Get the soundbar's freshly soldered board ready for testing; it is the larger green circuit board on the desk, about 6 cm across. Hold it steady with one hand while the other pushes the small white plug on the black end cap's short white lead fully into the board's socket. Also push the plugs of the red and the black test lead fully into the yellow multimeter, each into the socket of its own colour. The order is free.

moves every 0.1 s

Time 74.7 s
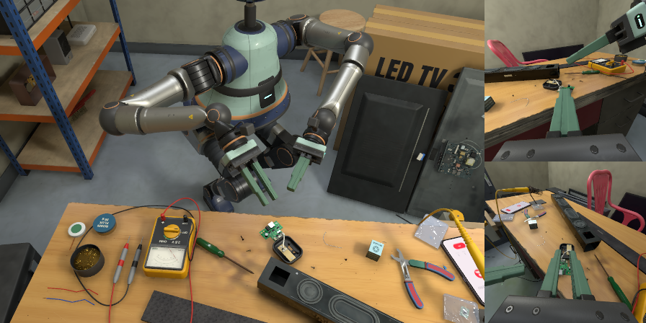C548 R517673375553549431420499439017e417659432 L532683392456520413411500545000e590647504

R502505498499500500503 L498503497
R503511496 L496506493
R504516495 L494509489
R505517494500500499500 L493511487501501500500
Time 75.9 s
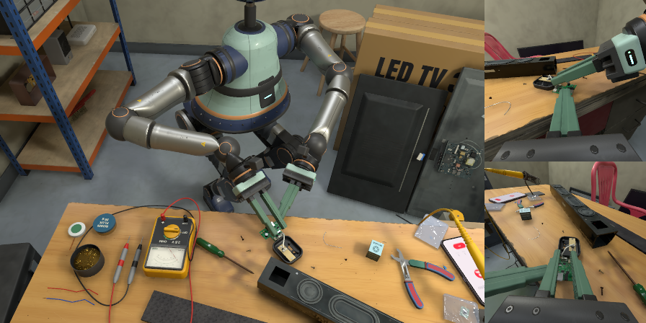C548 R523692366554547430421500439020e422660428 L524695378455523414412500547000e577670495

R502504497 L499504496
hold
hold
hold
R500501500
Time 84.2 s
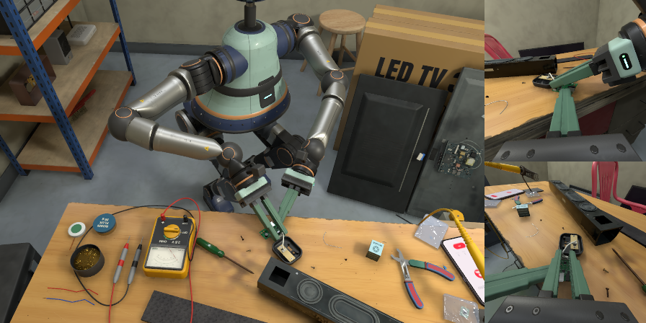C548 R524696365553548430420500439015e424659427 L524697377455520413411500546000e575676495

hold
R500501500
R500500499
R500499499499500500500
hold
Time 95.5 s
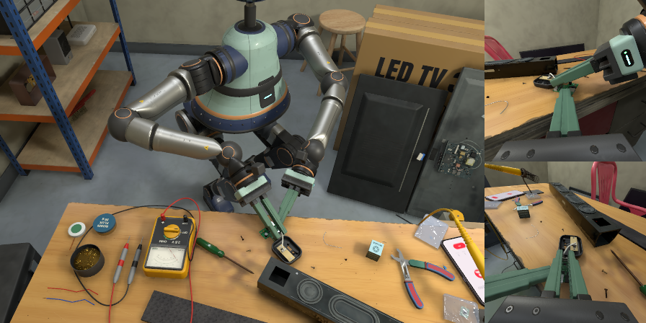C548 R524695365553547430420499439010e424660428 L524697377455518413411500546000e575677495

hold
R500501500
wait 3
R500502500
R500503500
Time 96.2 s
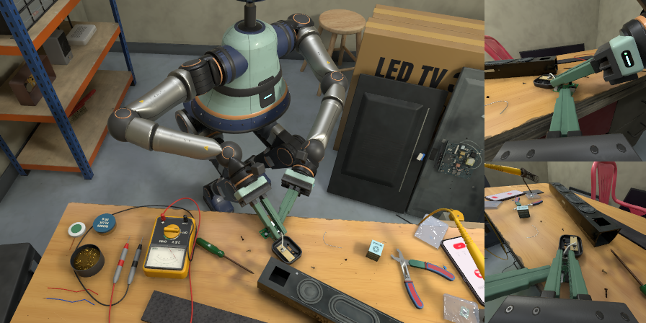C548 R524695365553547430420499439010e424660428 L524697377455518413411500546000e575677495

R500504500
R500505500
R500506500
R499507500501500500500
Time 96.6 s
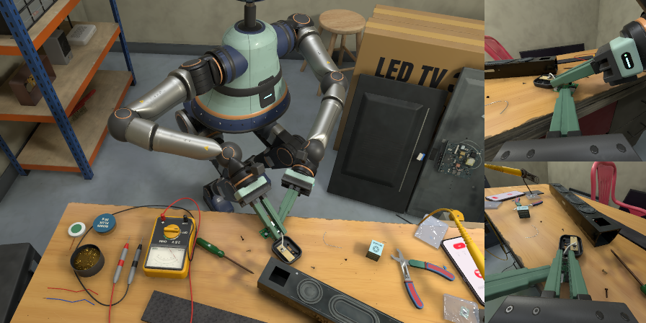C548 R524695365554546429420499439010e424660428 L524697377455518413411500546000e575677495

hold
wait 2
R500508500
R500509500503500502500
R500511500
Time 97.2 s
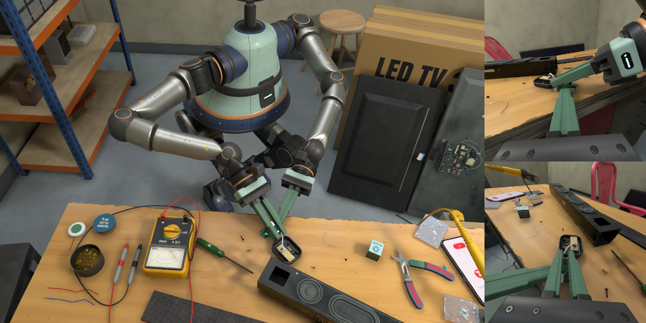C548 R524695365554546429421499439010e423660428 L524697377455518413411500546000e575677495

R499512500503500502500
R499514500504501502500
R499515500
R499516501504500503500
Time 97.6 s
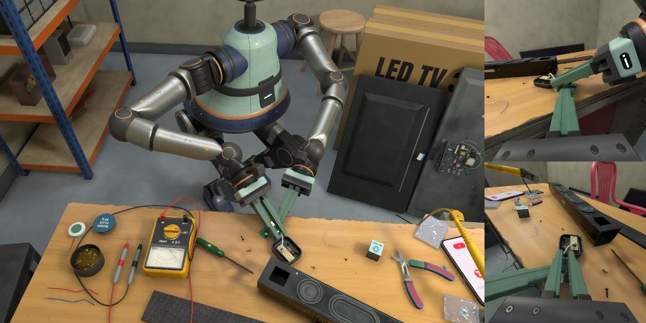C548 R524695365553547429420499440010e424660427 L524697377455518413411501546000e575677495

R499517501505500503500
R499519501505500503500
R499520501505500503500
R499522501505500504500
R499523501506500504500
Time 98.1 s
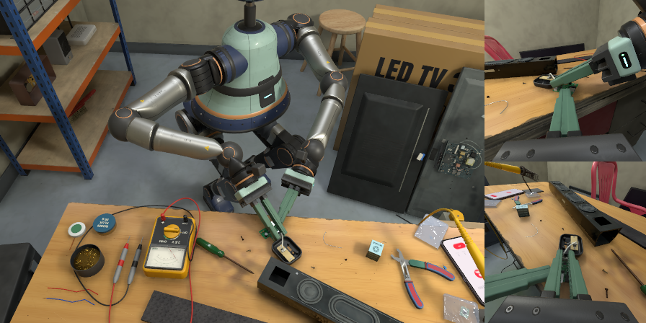C548 R524695365553548430420499440010e424660427 L524697377455518412411501546000e575677495

R499525501
R499526501506500504500
R499527501506500504500
R499527501507500504500
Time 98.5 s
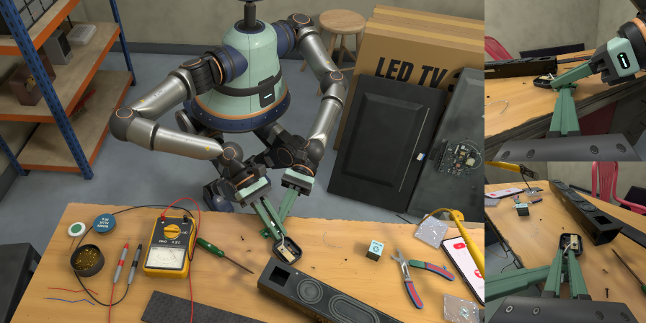C548 R524696365553548430420499440011e424660427 L524697377455518412411501546000e575677495

R499529501
R499530501
R500503498501500500500 L500503498501500500500
hold
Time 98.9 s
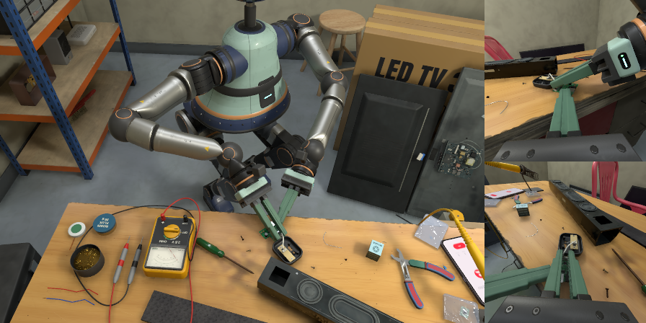C548 R524696365553548430421500439010e424660427 L524697376455518412411500546000e575677495

hold
hold
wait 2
L501504500
R500503499500500500500 L501505500
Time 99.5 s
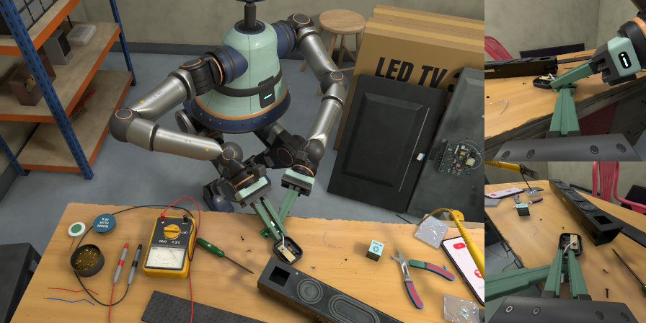C548 R524696365553549431421500439010e424660427 L524697376455518412411500546000e575677495

L500506500
L500507500
hold
hold
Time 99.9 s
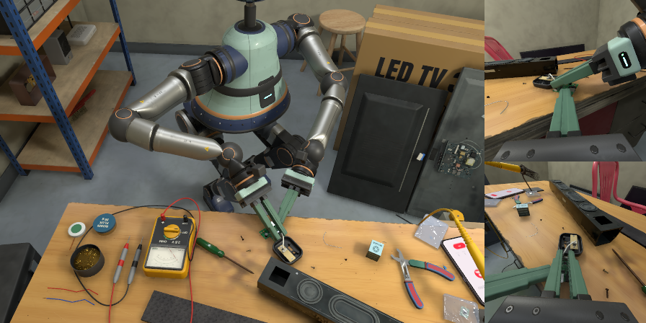C548 R524696365553548430421499439010e424660427 L524697377455518412411501546000e575677495

hold
R499503500
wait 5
R499502499
hold
hold
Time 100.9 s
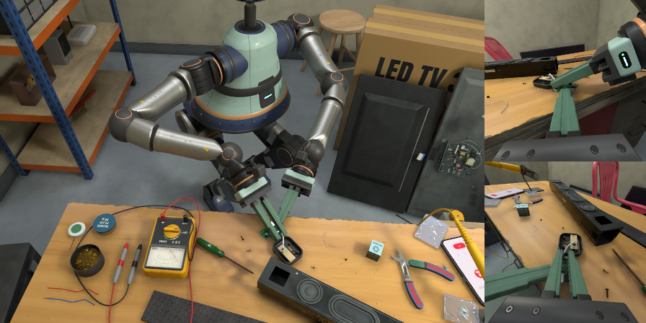C548 R524696365553548430421500439010e424660427 L524697377455518412411500546000e575678495

R500502499500501500510
R500502499500501500506
hold
hold
R500502500
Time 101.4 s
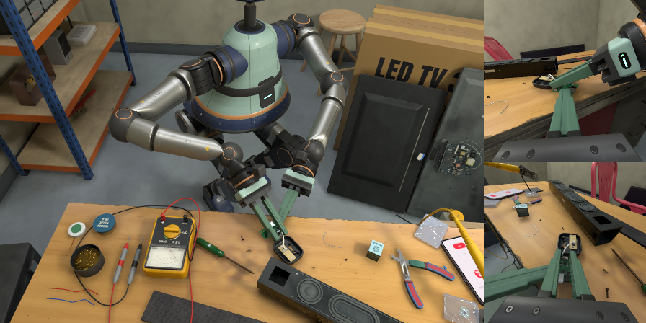C548 R524696365553548430420499440016e424660427 L524697377455518412411500546000e575678495

hold
hold
R499497501
R497491503
R495484506500499500500
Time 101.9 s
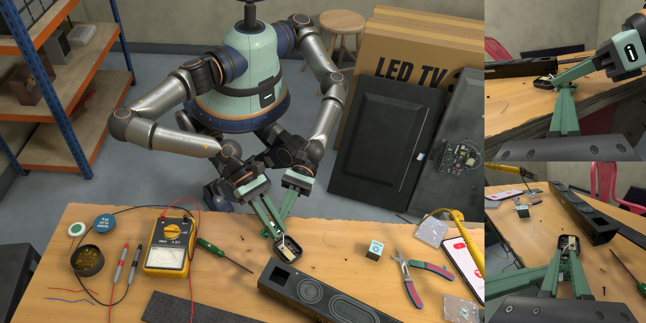C548 R523693366553548430420500440016e423660428 L524697376455517412411500546000e575678495

R493481510
R492480510
R493480510
R494479508
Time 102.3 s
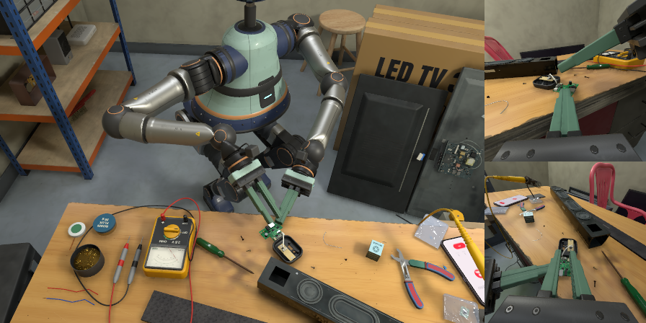C548 R520685370553548430421500439016e419660431 L524697377455517412411500546000e575678495

R495479507
R495479507
R494479506
R495483505
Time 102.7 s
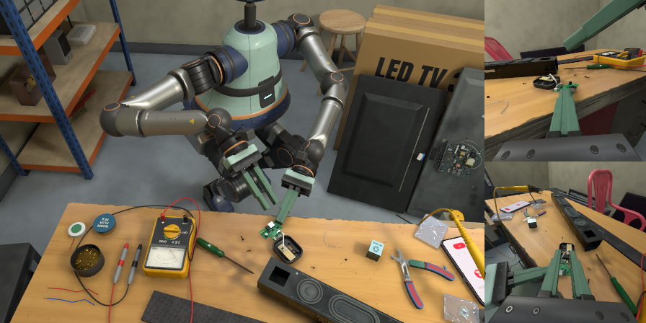C548 R517674374553548430421500439016e417660432 L524697377455517412411500546000e575678495

R497488504
hold
hold
R500501499
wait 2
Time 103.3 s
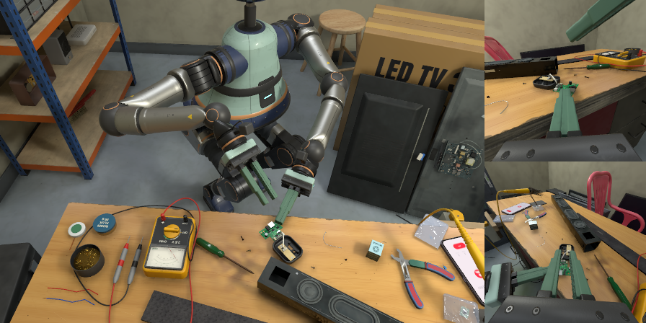C548 R517672375553548430421500439016e417660433 L524697376455517412411500546000e575678495

L500503500
L500499500
L502492503
L503486506500500500500
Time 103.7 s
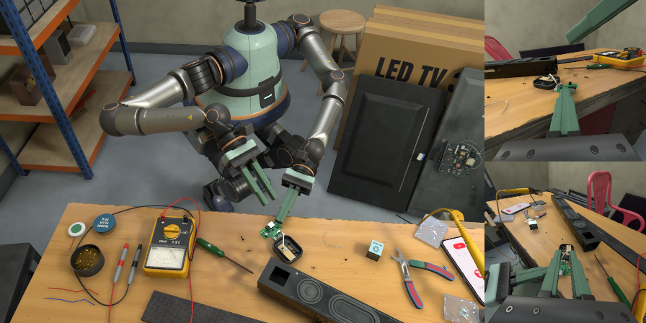C548 R517672375553549430421500439016e417660432 L524695377455519413411500546000e576674495

L503490504
L501497501
hold
hold
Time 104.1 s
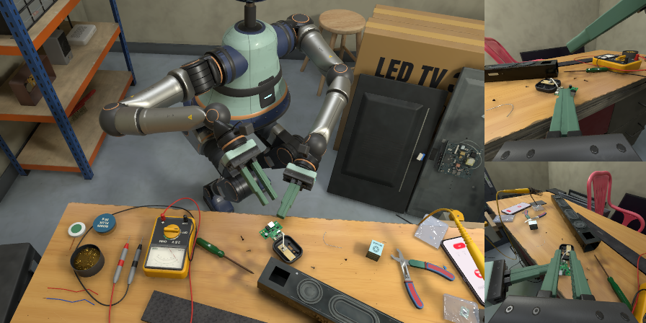C548 R517672375553549430421500439016e417660432 L525693378455519413411500546000e578670496

L504493507500500500540
L508486516
L512479523
L513477526
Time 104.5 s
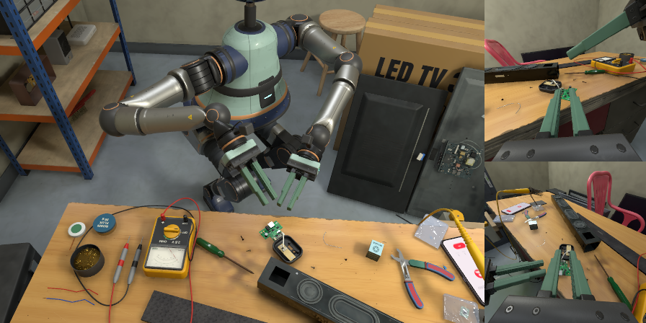C548 R517672375553549430421500439016e417660433 L528687384455518412411500545020e585658499

L512479523
L508486517
L504493509
L501497502499501500500
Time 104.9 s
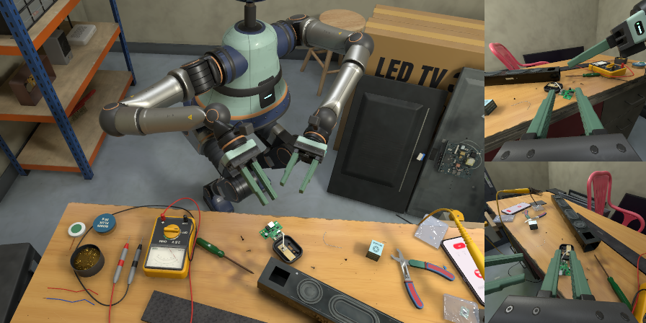C548 R517672375553548430421500439016e417660433 L532680392456518412411500545040e591648504

hold
hold
hold
hold
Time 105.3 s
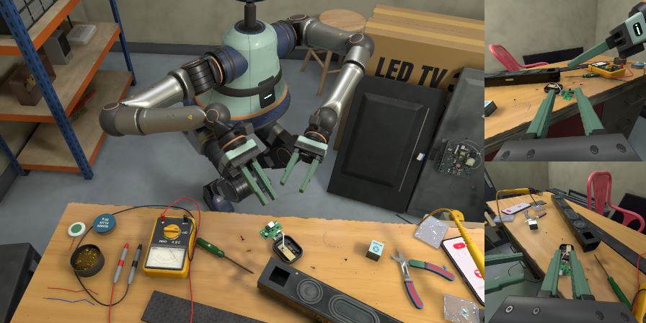C548 R517672375553549430421500439016e417660433 L532680392455518412411501546040e591649504

hold
hold
hold
hold
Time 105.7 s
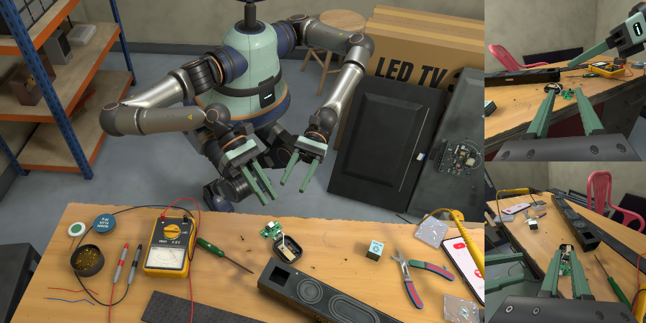C548 R517672375553549430421500439016e417660432 L532680392455518413411501546040e591649504

hold
hold
hold
hold
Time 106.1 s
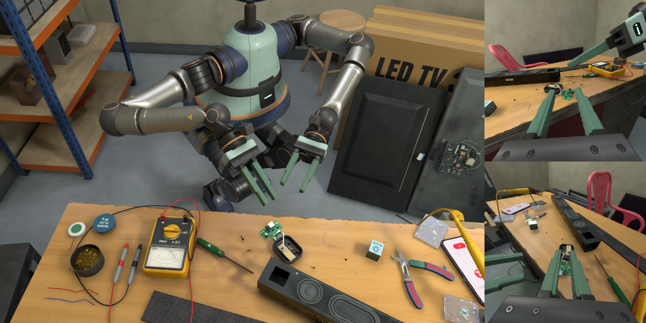C548 R517672375553549430421500439016e417660432 L532680392455518413411501546040e591649504

done
